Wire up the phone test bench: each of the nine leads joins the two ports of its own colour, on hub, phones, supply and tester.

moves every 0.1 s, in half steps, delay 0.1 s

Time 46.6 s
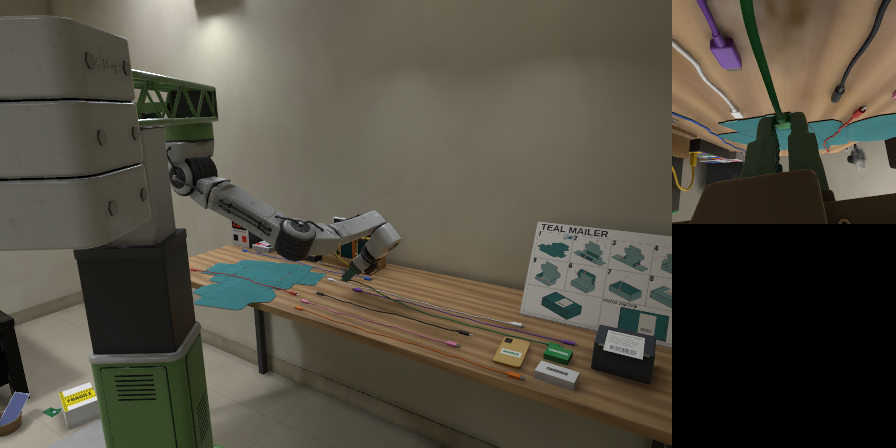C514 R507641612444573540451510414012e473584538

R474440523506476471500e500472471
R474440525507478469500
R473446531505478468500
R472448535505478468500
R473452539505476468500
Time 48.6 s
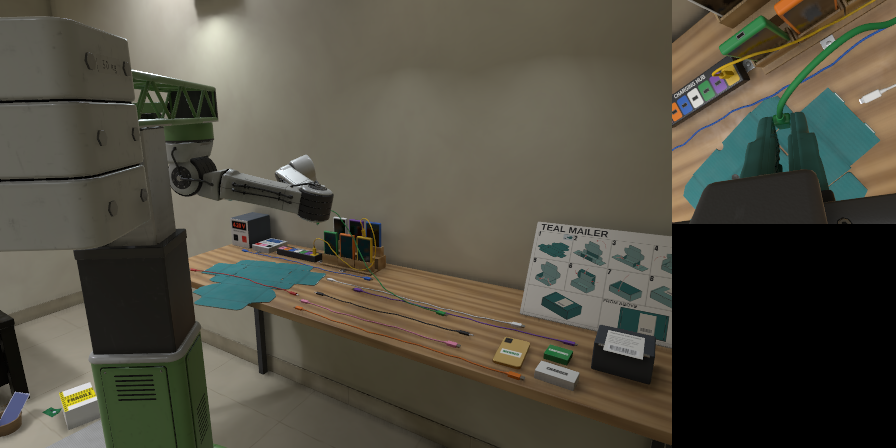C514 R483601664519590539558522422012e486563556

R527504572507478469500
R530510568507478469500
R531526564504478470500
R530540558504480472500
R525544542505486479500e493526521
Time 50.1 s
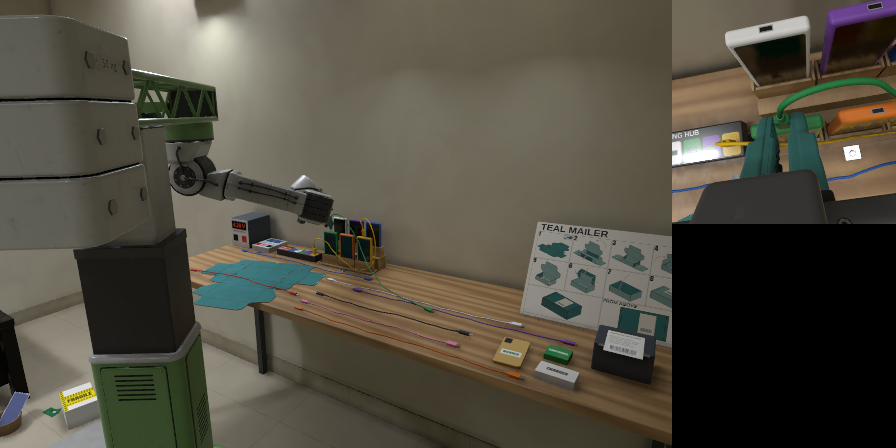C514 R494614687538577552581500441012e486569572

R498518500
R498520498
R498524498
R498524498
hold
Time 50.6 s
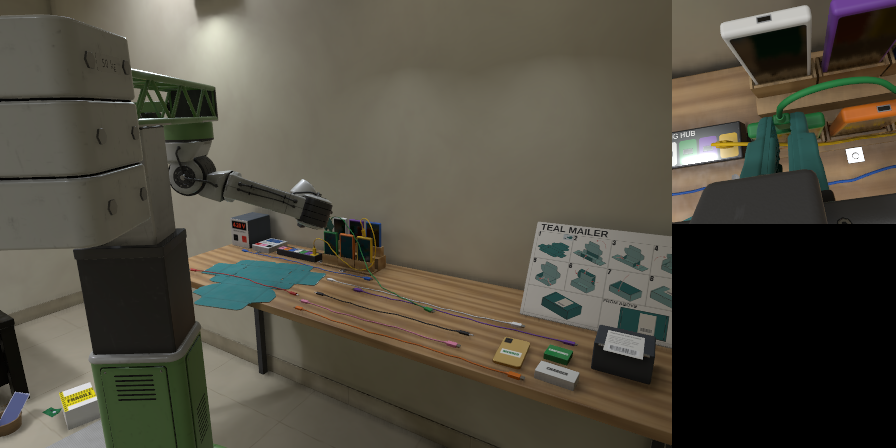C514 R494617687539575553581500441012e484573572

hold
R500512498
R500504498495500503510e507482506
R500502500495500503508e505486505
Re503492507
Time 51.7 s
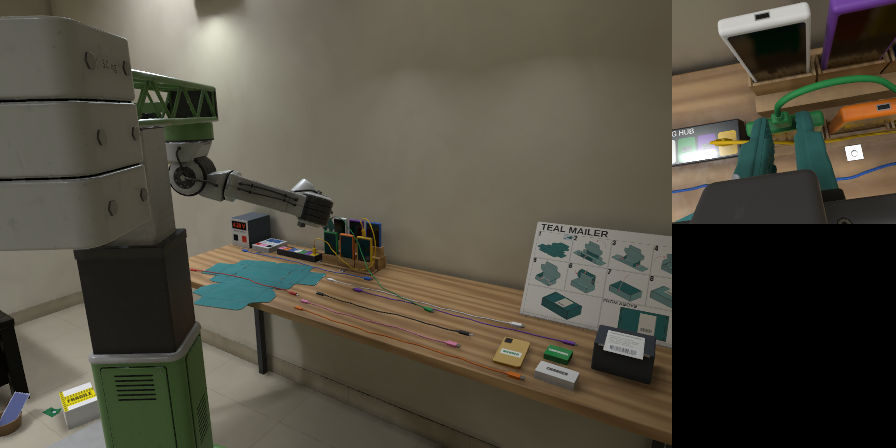C514 R494617687538577552581500441020e485571572

hold
hold
R491480486
R480458471496498499500
R469440456486492499500
R465436445476486499500e521412480
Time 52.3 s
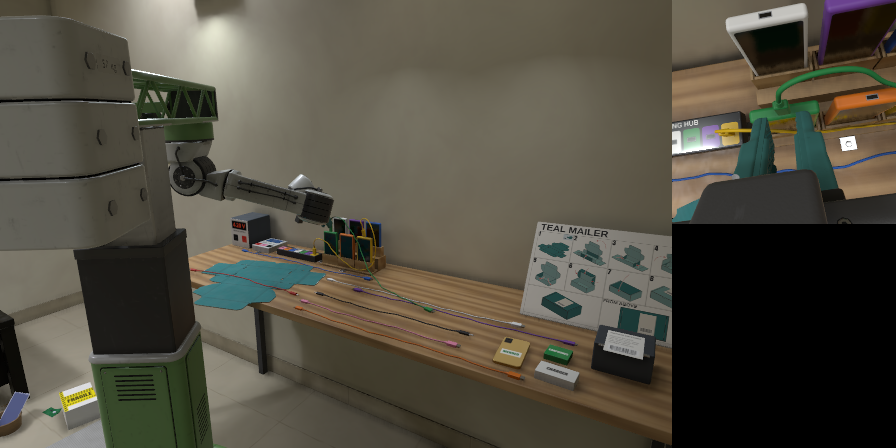C514 R491611682537578551582499442020e486569570

R477448429469482499500
R493470419467480501500
R514494407465480501500
R528510400465480501500e495444438
R535518395466480499500e493448439
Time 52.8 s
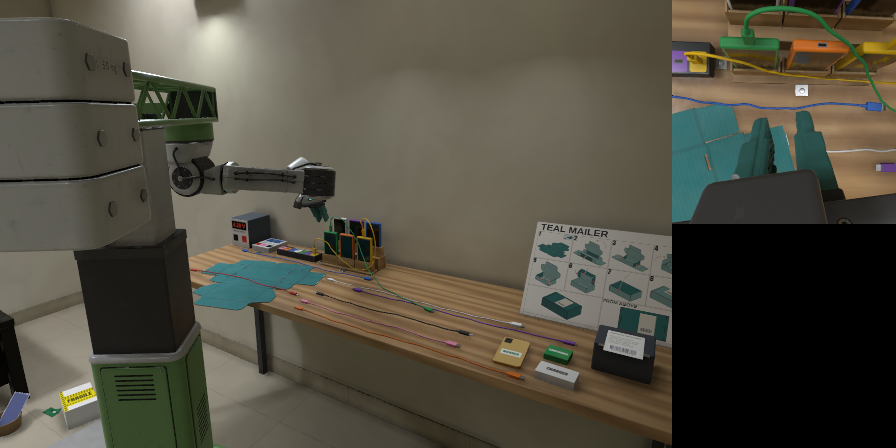C514 R489603662531589533590484460020e489549560

R537518396467480499500
R537520398467480501500
R539520398467480501500e486456454
R544520401466480499500e487456466
R550520404466480499503e488462471
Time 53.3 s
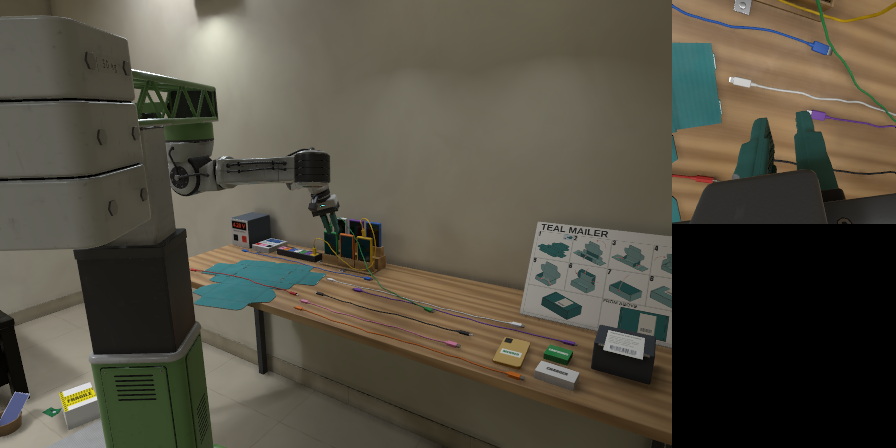C514 R499608635527596511595475484020e486537545

R554520412467482499500e490472479
R557522416467482499500e493476486
R565524420467480499500e497484497
R570524425467480499500e499484504
R575524430467480499500
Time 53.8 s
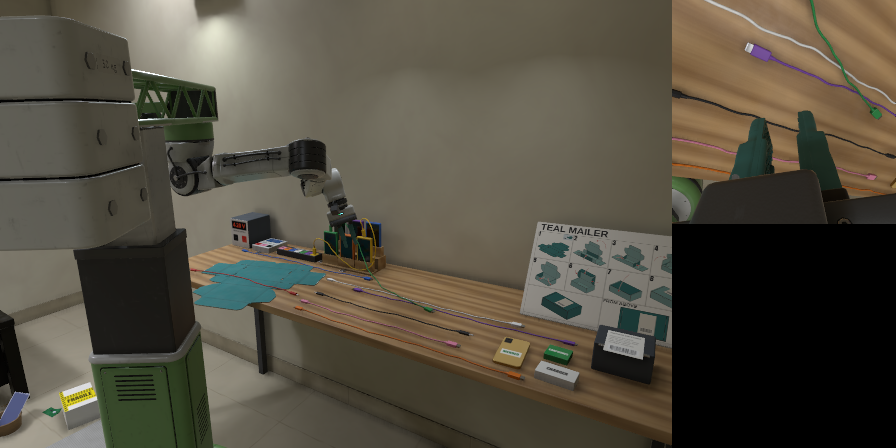C514 R515614612528595487596473509023e484530540

R578526433466480499500
R584528436466480499500
R587528441468480497500
R587528441468480497500
R586528443467480499500e512516538
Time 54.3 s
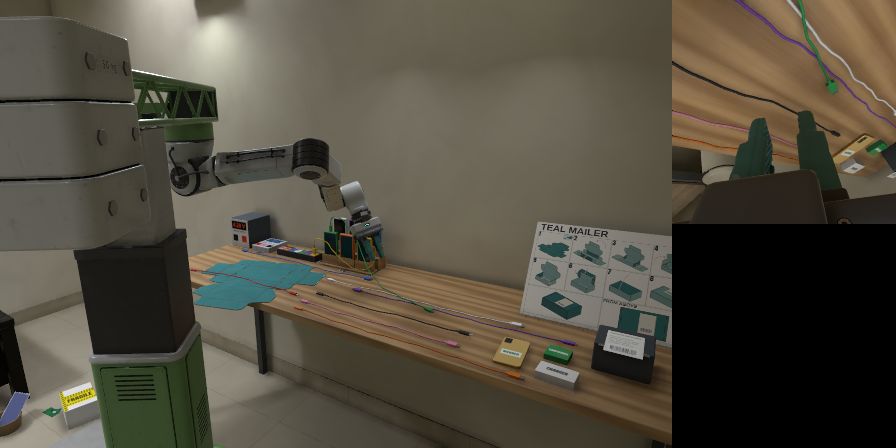C514 R537621595534587465591478534023e485531545

R588528444467480499500e512526538
R588532446468480497500e509560523
R583546449468480497500
R575560455470480497500e500608516
R565570465474482498500e492622517
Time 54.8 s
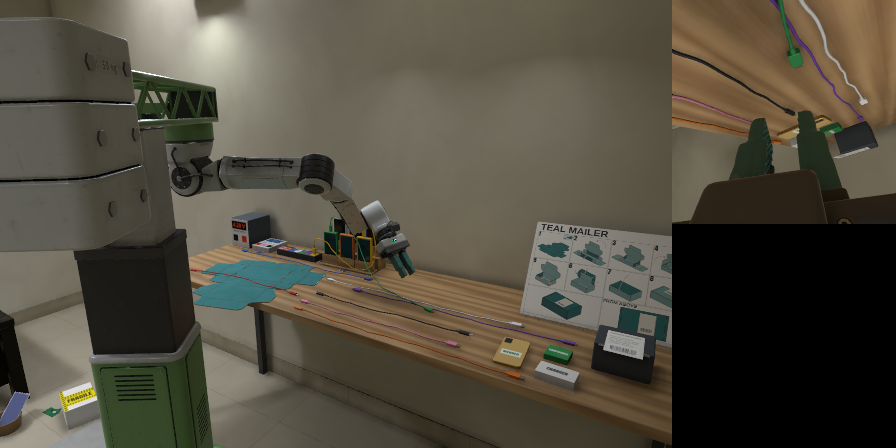C514 R560631580542574447583491555023e488542553

R547580471478486497500e487622524
R534566485484488497500e488594528
R518550492490492498500e489562522
R509524498494496499500e495530515
hold
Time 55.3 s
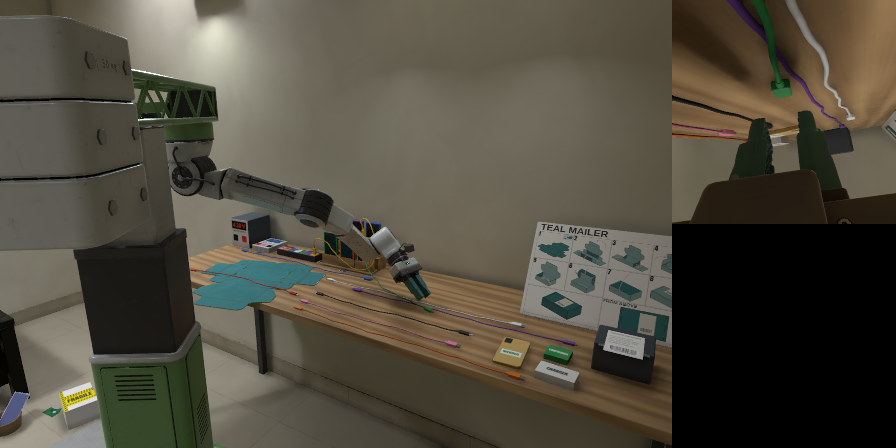C514 R570647574548565441577500564023e485568559

hold
hold
R508516490502502498500
R514532483502504500500
R512536484500504500500
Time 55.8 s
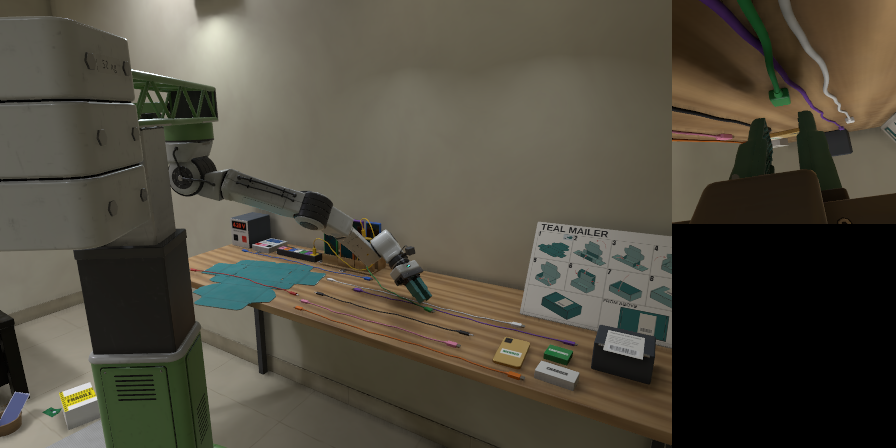C514 R571650573548564441578500563023e485570560

R506528493e488538516
R501516496e489530504
hold
R498508498500500502477
hold
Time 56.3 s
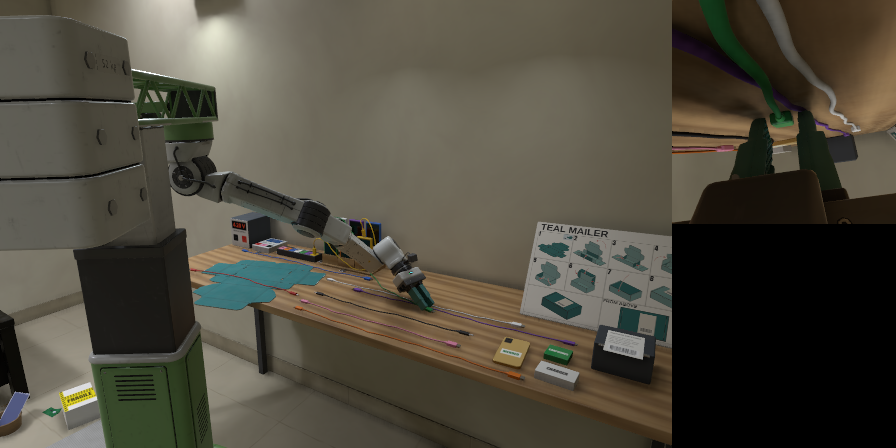C514 R573654572548564440578500562023e483576563

hold
R498508498
hold
hold
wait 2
R490484500502502502500
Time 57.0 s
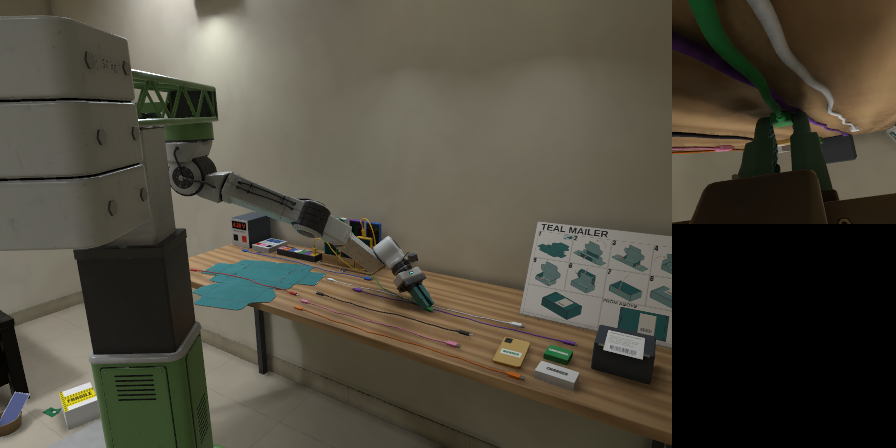C514 R573654572548564440578499562015e483577564

R480460506506504501500
R459442520514508501500
R435438535520514500500e502454435
R419438544524516501500e499458438
R416438547526516502500
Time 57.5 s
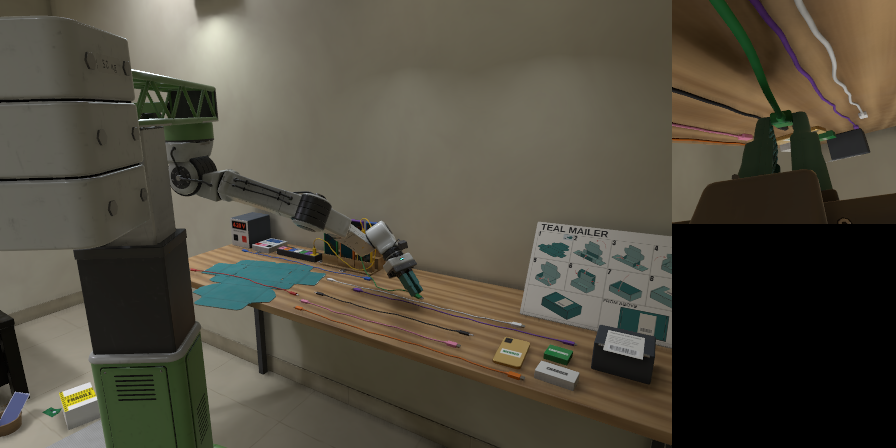C514 R562642578544571445582493556015e484569553

R416440549526516502500
R413444551526518502500
R414450555526518502500
R413456561528518502500e492504480
R414462567528518502500e498492489
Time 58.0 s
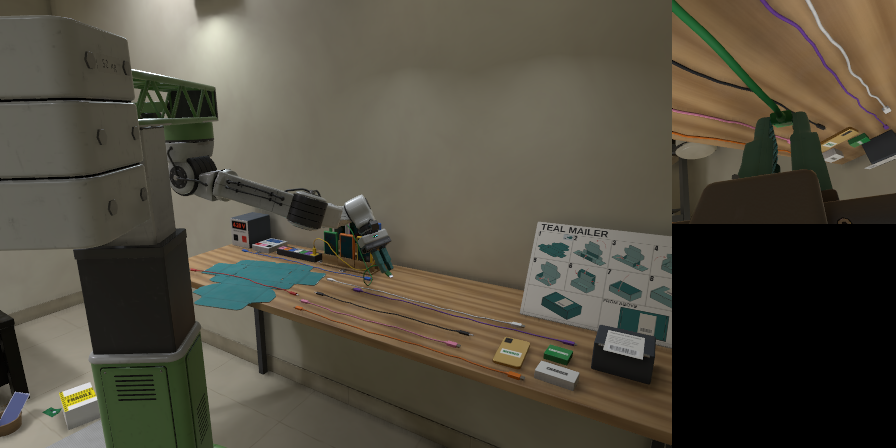C514 R540628591536583458590482541015e482565541

R413466571529518500500e508466500
R414474575529518500500e512460509
R413480577528516502500e513462515
R414486582528516504500e510482519
R416490584526516502500
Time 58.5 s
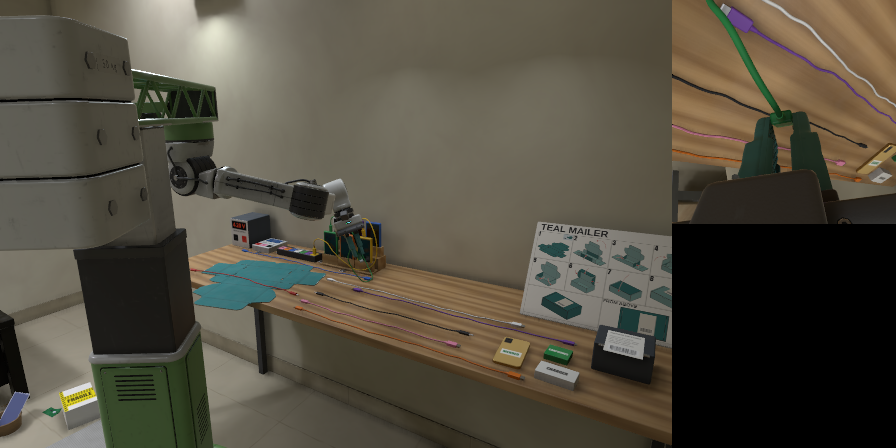C514 R517620610531592475594474521015e483558540

R418492584526516502500e509508533
R418490584526516502500e511498533
R420488583526516502500e509508535
R420490583528516502500e505526544
R420490583529516500500
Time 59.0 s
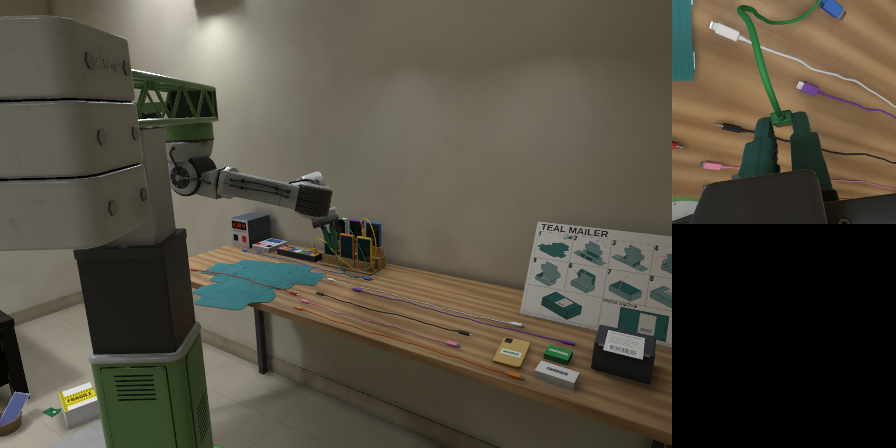C514 R496618632527596493596473500015e485560549

R420488583527516500500
R420488583526516502500
R420490583526516502500
R422490583527516500500
R426490586529516500500e490534574
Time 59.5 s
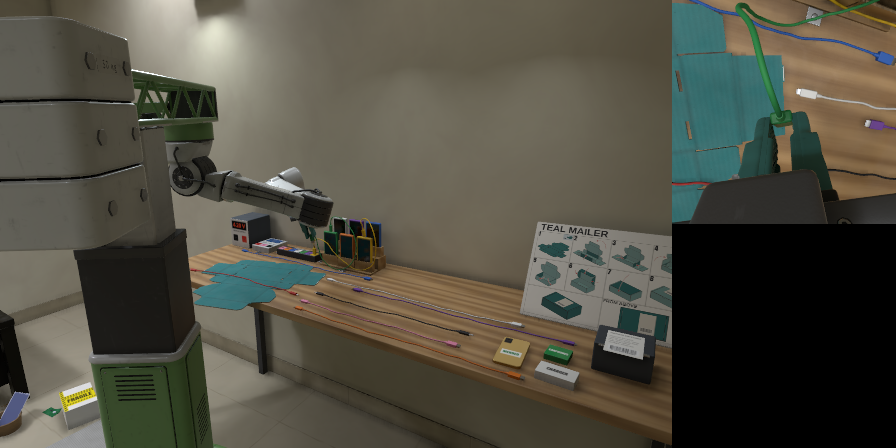C514 R474615654527595513595476479015e485570564

R437496593529516500500e488532575
R448504599529516500500e481536578
R462512606529516500500e475540576
R476518609531516501500e472536570
R492524611531516501500e472532563
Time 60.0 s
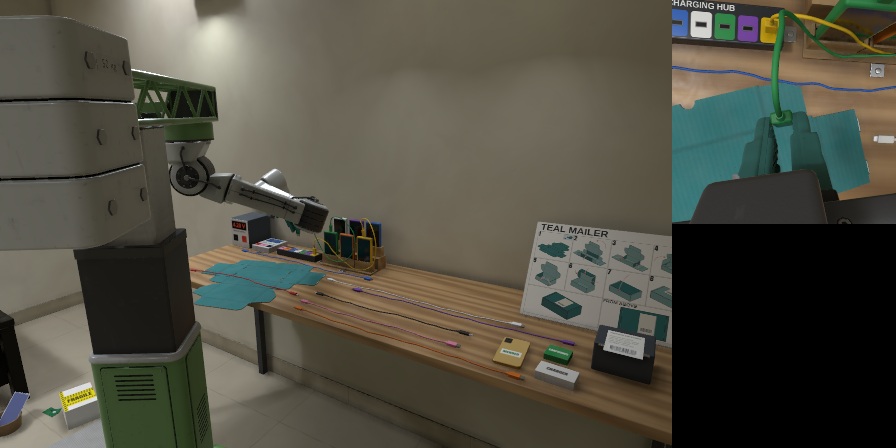C514 R460616680530590532590484459015e481579585

R501530609529516500500e463546557
R507542600527516500500e457554548
R510556586525514499500e457550536
R513568562521510498500e464544517
R514576538517508498500e469544501
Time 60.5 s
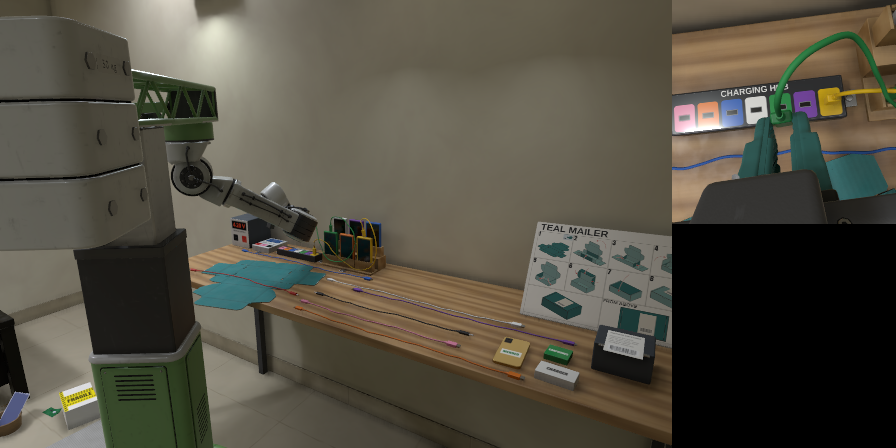C514 R460627706535581547583496445015e471590599

R514568519511506498500
R510550510506504499500
R505526503
hold
R502500498
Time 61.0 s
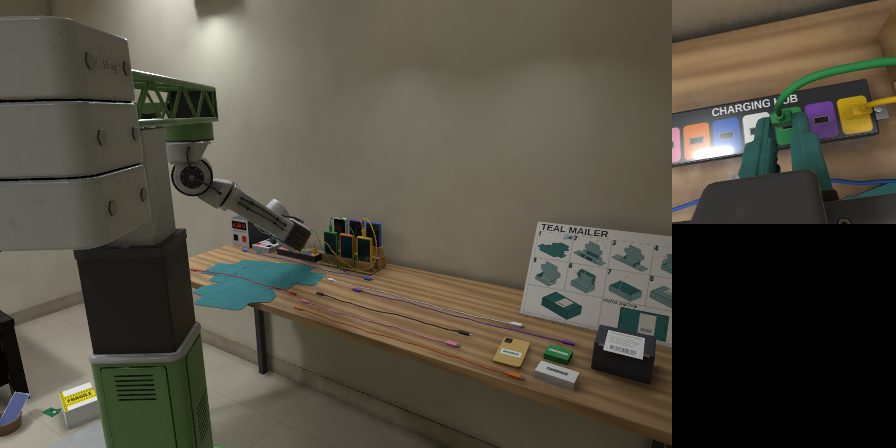C514 R462640710538577552581500441015e465599599

hold
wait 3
R500510498
R500520498
R500524498
R500520498
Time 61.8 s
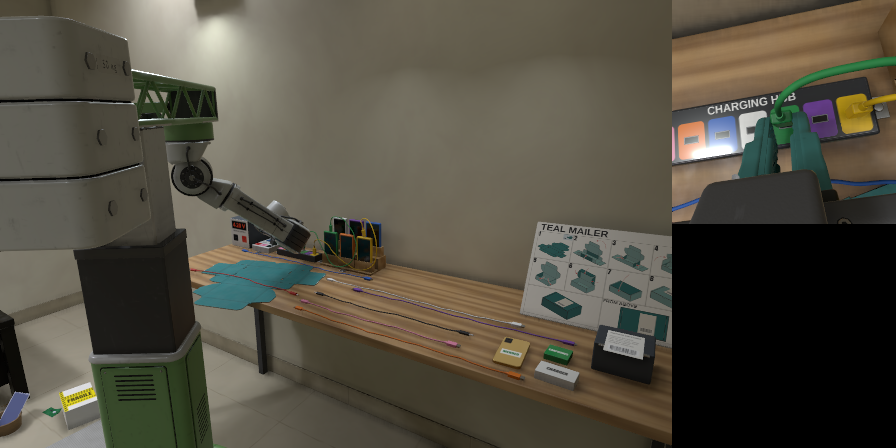C514 R462642710538577552581500441015e464600599

R498518500
R498522498e497504497
R498524498e498502498
R498526498498500502500
R498522498
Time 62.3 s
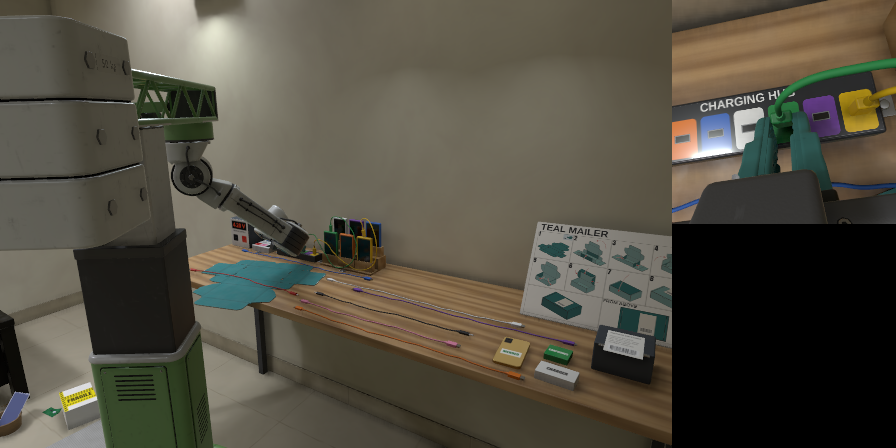C514 R462646710538576553581500441015e463601598

hold
hold
R498512498
R500504498495500503510
R500502498495500503508
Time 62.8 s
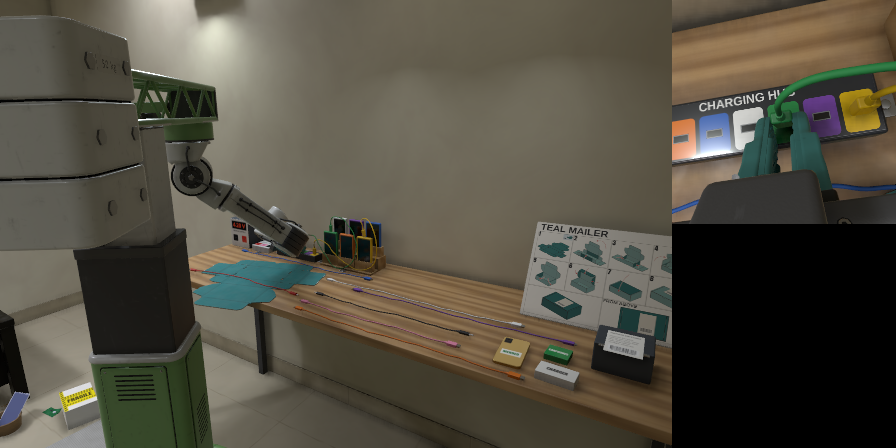C514 R462646710539575554581500441015e463602598

hold
hold
hold
hold
hold
hold
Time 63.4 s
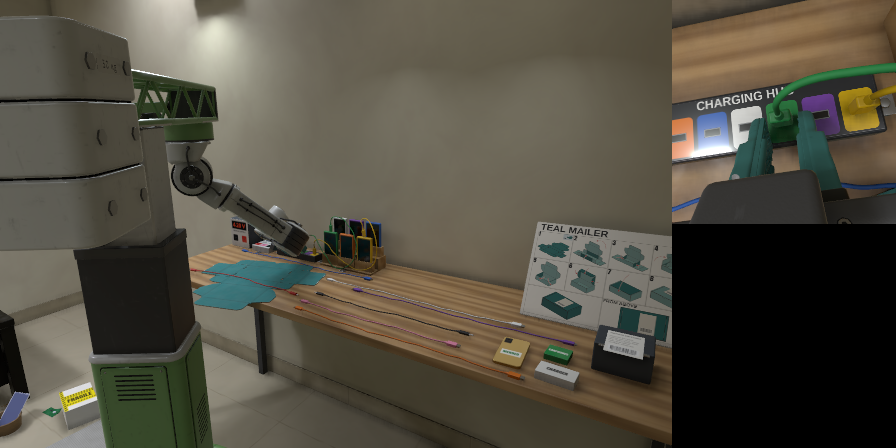C514 R462646710538577552581500441023e463601598

hold
R489478485500502502500
R478458471499504506500
R468442458499512516500e510496484
R465438453496518526500e509496488
R464434449496522530500e504498491
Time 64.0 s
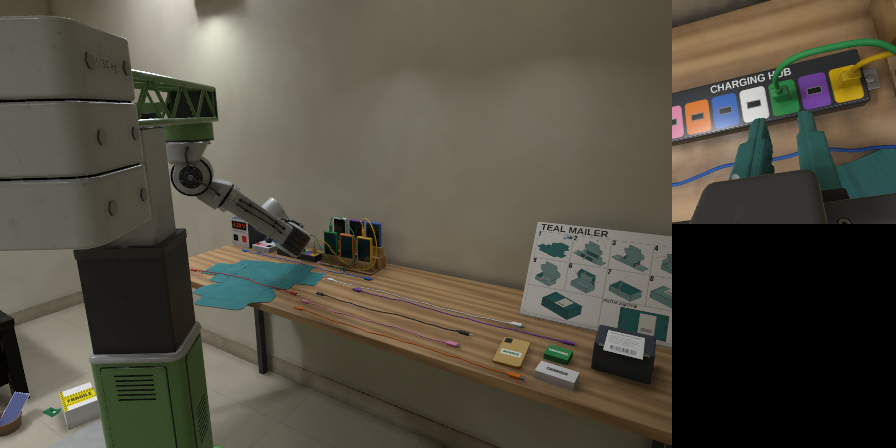C514 R457637703534580549577506437023e464601595

R465440447493522531500
R471448445493524533500
R478458440495524534500
R488468434495524534500e493518468
R498478426495524532500e495518456
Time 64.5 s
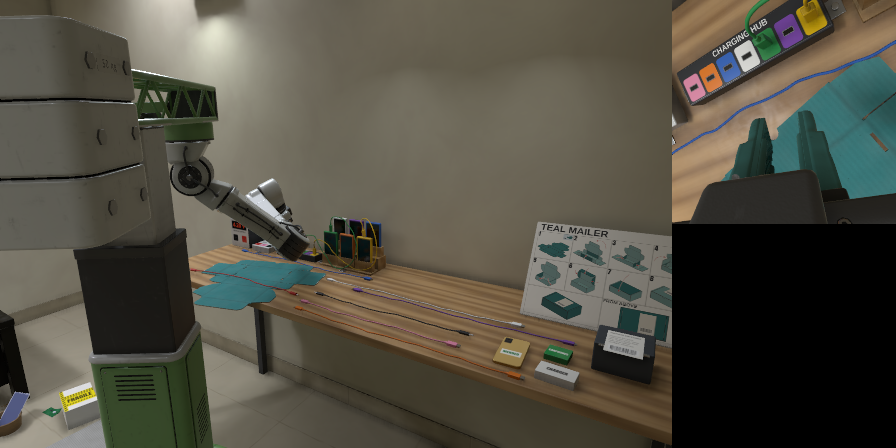C514 R450623689519590540558522422023e464603592

R505490421493522531500e507508440
R512498417493522533500e519492424
R518502416495524534500e526480411
R522506417495524534500e523478407
R529508422495524534500e504492415
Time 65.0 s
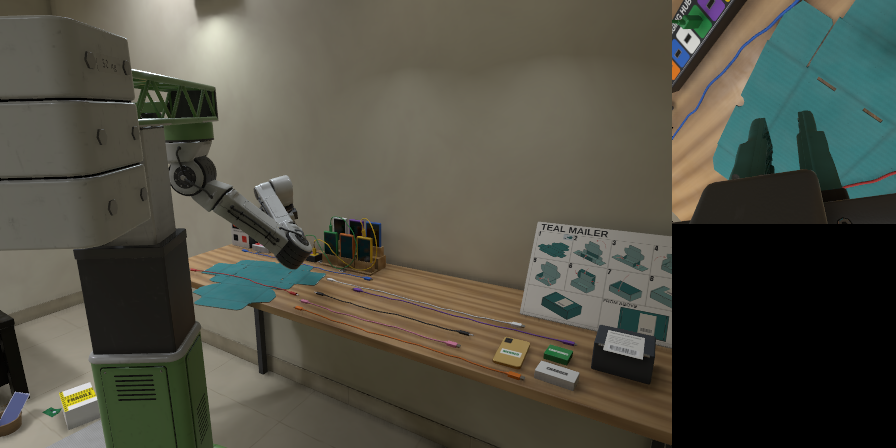C514 R453622668499594534533532411023e467603574

R536508428493522533503e490502426
R541508435495522534500e497490428
R548508441495524534500e502482433
R557508445493524533500e497488446
R562510452493522531500e492494461
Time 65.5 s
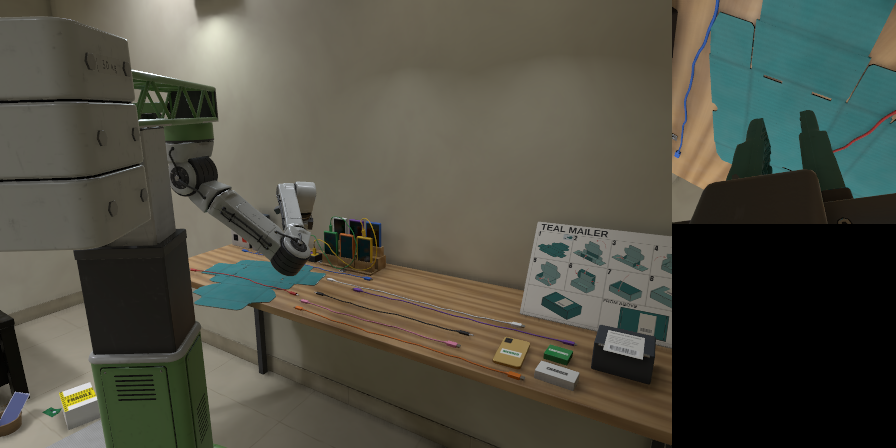C514 R463624650478592531503533406026e467601554

R567512455495522532500
R571512458495522532500
R572510461495522532500
R572510463495522532500
R569514466495524532500
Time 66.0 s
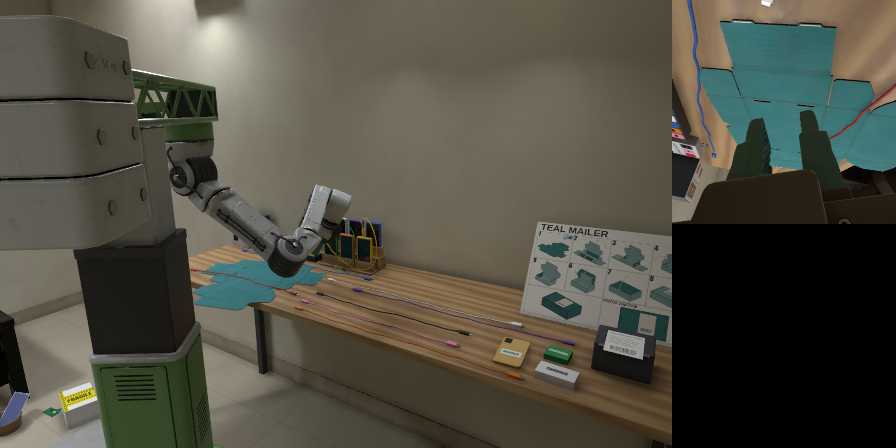C514 R482627639458584534475525406026e466599547

R566520471495522532500
R557530484493522531500e517484514
R546544498494522529500
R529562519496522528500
R513572536496520526500
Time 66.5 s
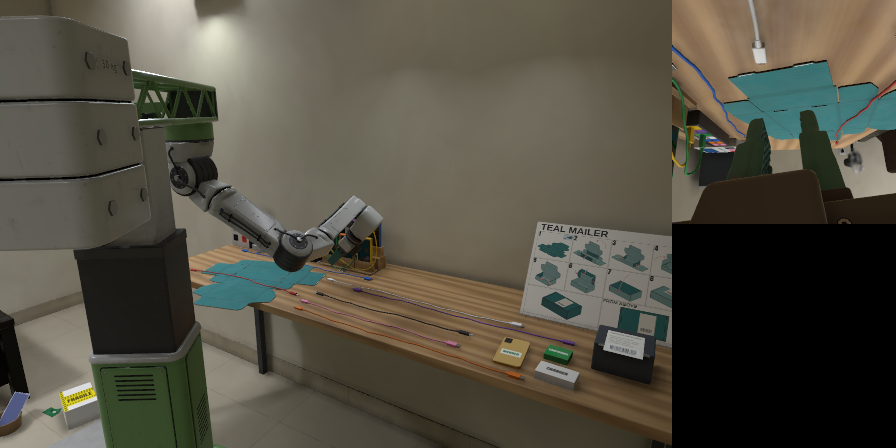C514 R497635635443571540451509413026e469596550

R502564535496514520500
R498546526497510512500
R497524514
R499508506
R502500500500500500500
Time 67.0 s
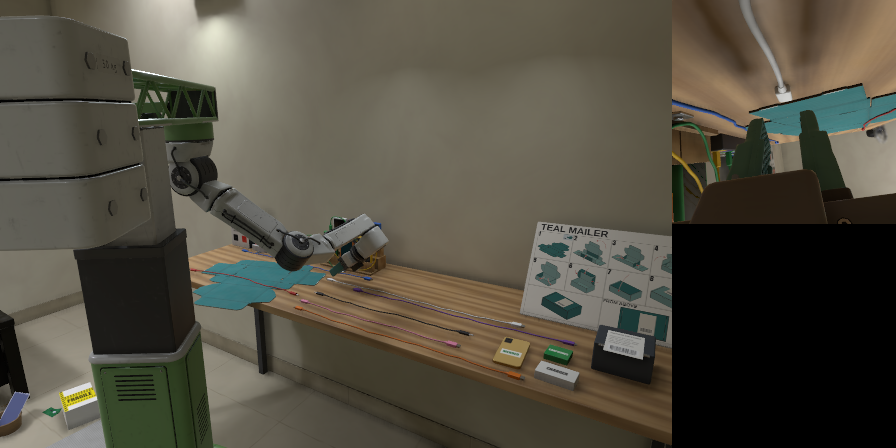C514 R497648642437564544442500418026e469600560

hold
hold
R487512505
R477528509
R480534508500502500500
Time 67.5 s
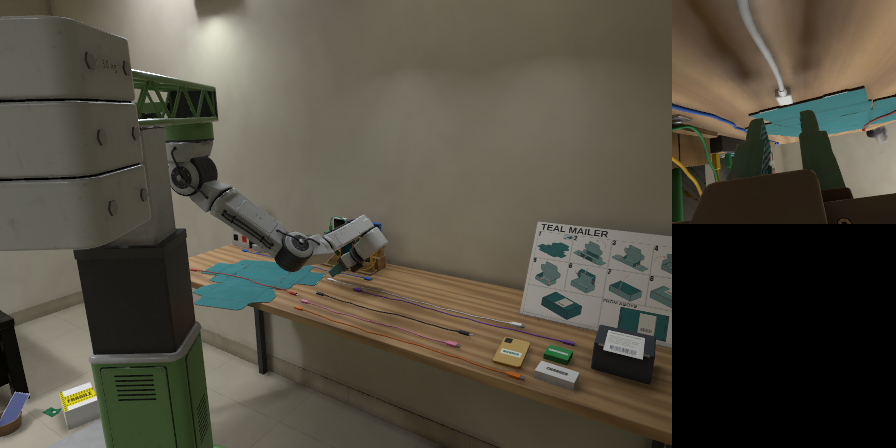C514 R496649642437564544442500418026e469600560

R489528502e492508498
R496516499
hold
hold
R500500500500500500474
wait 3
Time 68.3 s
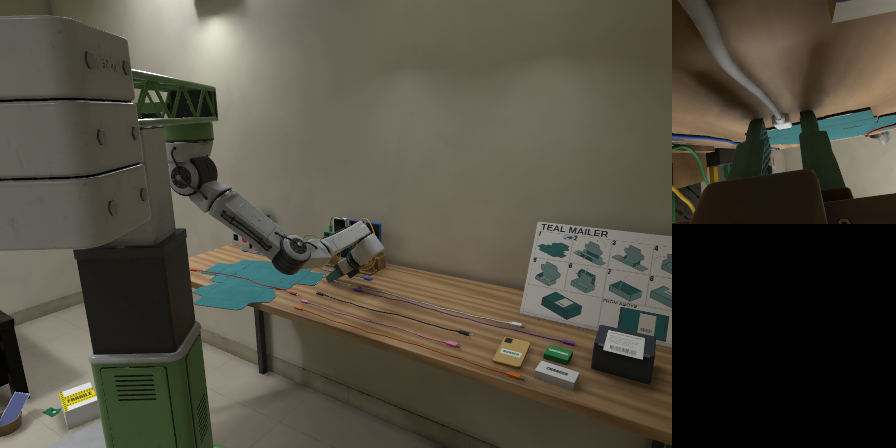C514 R494654643438564545441500419026e467602560

hold
hold
hold
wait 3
R496476499501498496500
R493448496500494492500
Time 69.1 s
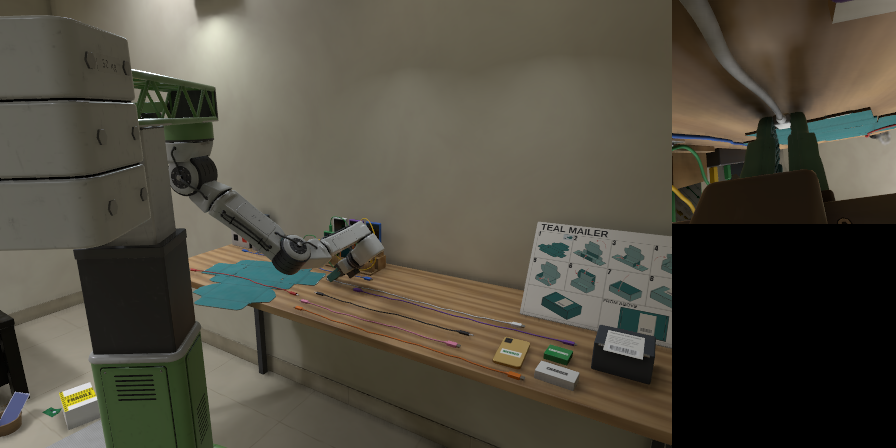C514 R494654643438564545441500419012e467602560

R486432491502488482500
R479432485504480474500
R471434481504478470500e499490459
R473434482504478470500e502486462
R475434484504476470500e503484468
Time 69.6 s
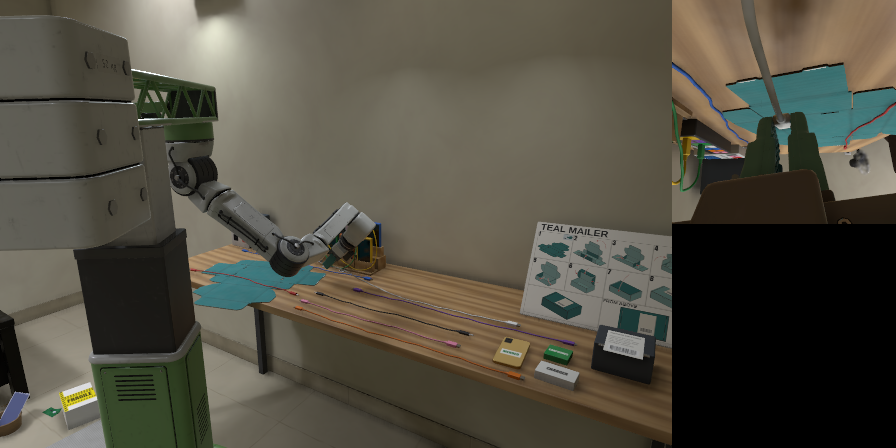C514 R489638640445574539453512412012e466601551

R476436489505476468500e508480475
R479438495505476468500
R483438502504478470500
R487440512504478470500
R490444518505476468500
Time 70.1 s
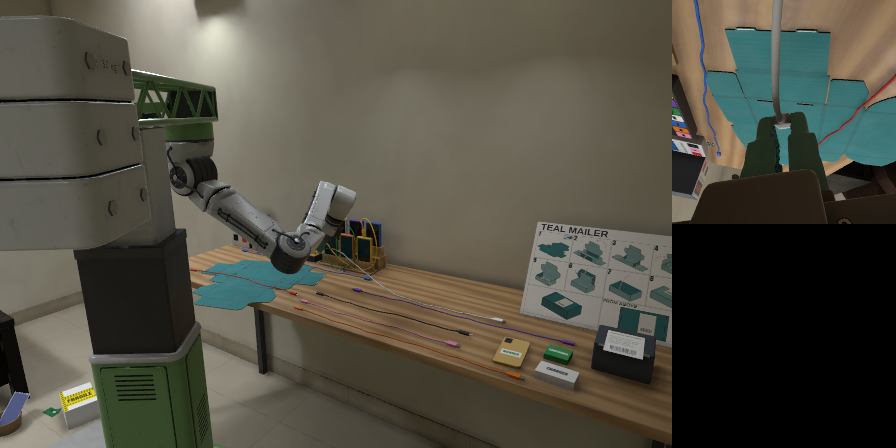C514 R483622638461586533478526406012e468596545

R494448529505476468500
R496448536505478468500
R502450546507478469500e533458528
R505452552507478469500
R508454557504478470500
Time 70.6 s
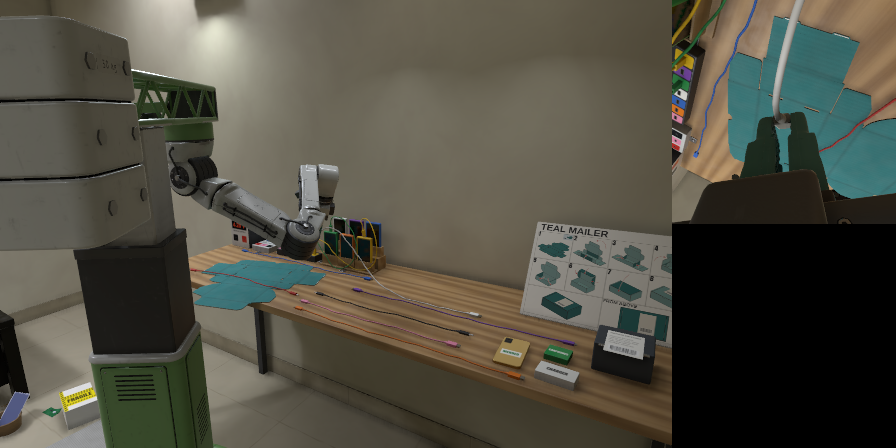C514 R482607646481593531507533406012e476586551

R509456561505478468500
R511456564505478468500
R511458564505478468500
R516462565505478468500e520458549
R518468565505476468500e516460547
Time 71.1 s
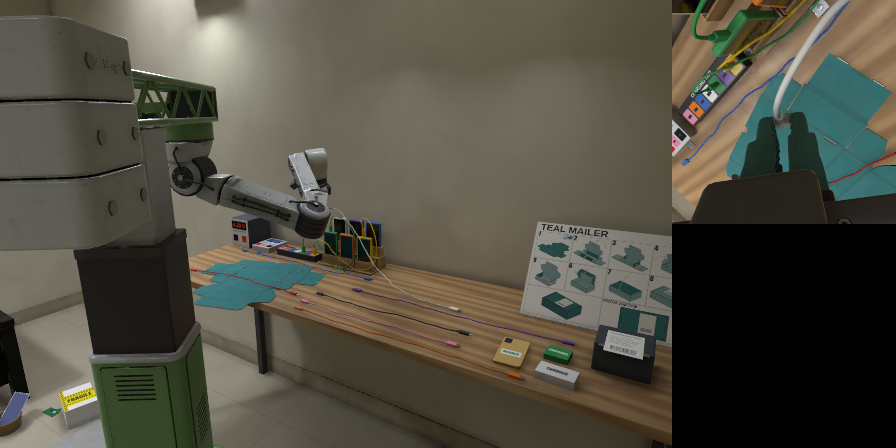C514 R485596662501594533535530412012e483575564

R524476567505476468500e511470541
R528482568507478467500e507476543
R532488568507478467500e504482538
R536496569505478468500e502486539
R540504568505478468500e500490537
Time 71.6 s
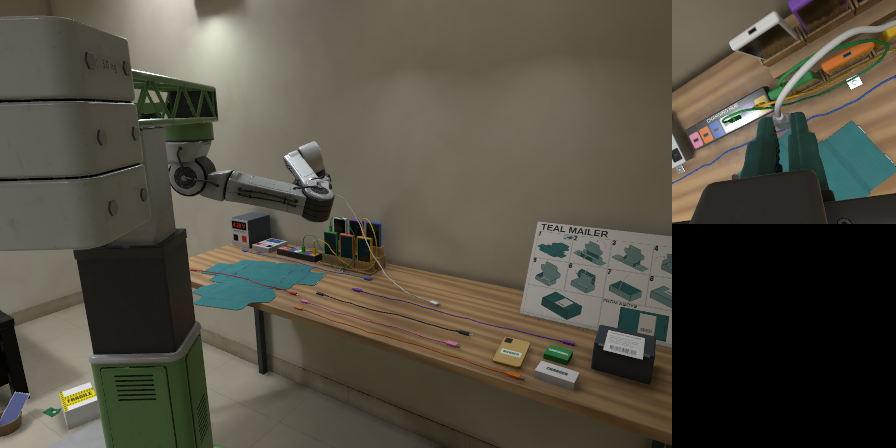C514 R491590680521589540561520423012e486567576

R541510566507478469500e497498532
R540526562506478471500e494508527
R537542555504482472500e491520523
R528546541505486479500e492522517
R517540524503490486500
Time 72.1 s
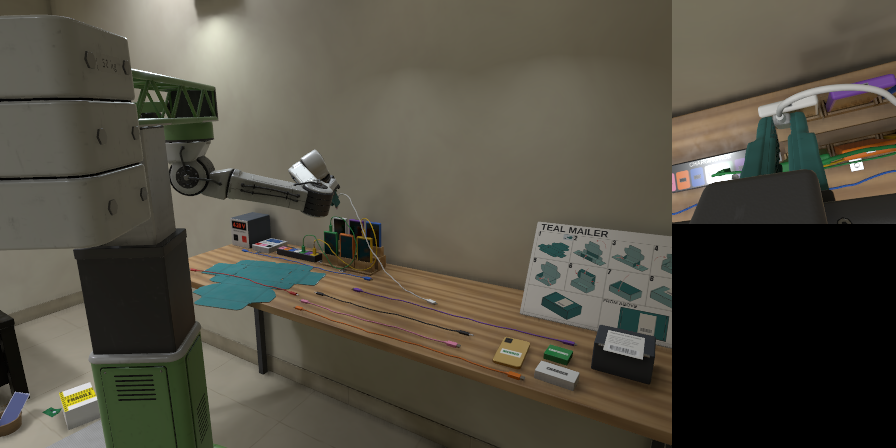C514 R501595697535580549578504437012e485567585

R508524510
R503510503
hold
hold
hold
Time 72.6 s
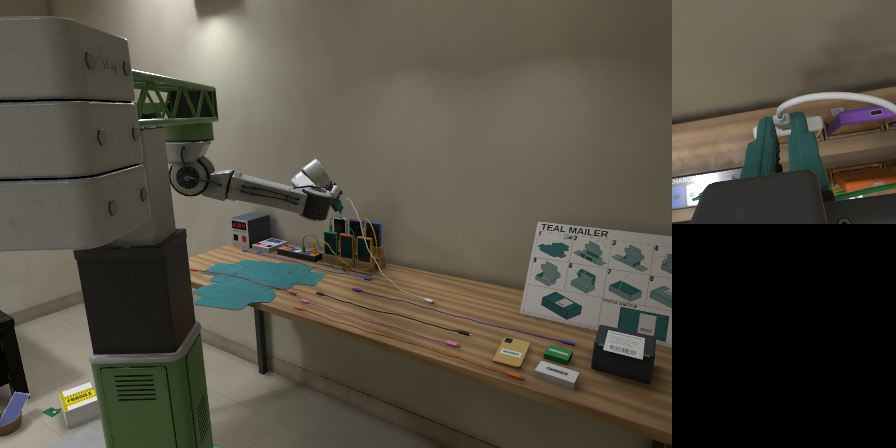C514 R504601701538577552581500441012e484570586

R498510498
R498520498
R500522500
R500518500
R500518500
R498522498500500500500
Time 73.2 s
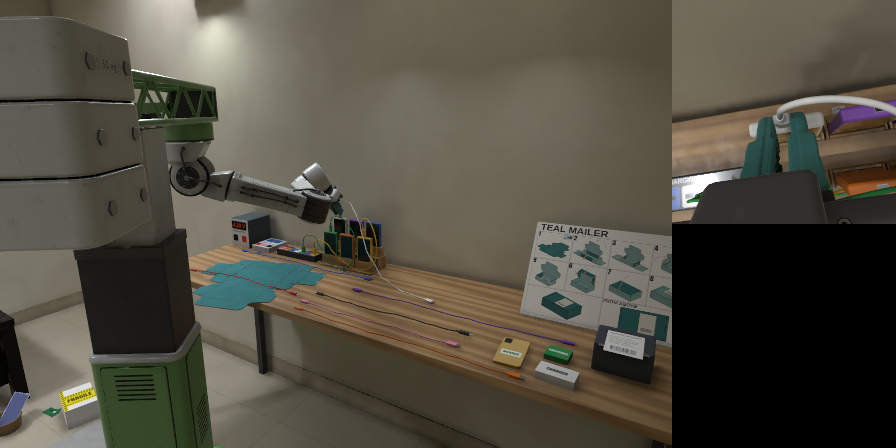C514 R504604701538577552581500441012e483572586

R498524498
R498524500
R500524500
hold
hold
